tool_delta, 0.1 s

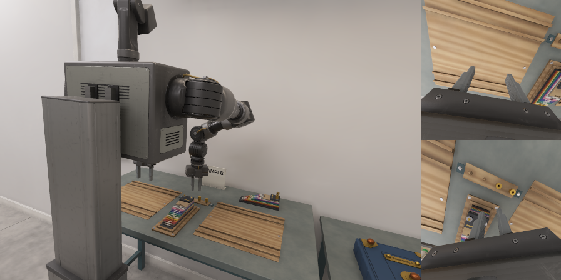R -40 483 1065, 0 100 0, 97 0 24, 25. L -321 464 1121, 0 100 0, 93 0 -37, 68. Base. Camera 1437, 1 21 98, 100 -7 0

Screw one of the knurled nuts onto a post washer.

R528520506500500447500 L500500500 B500500500
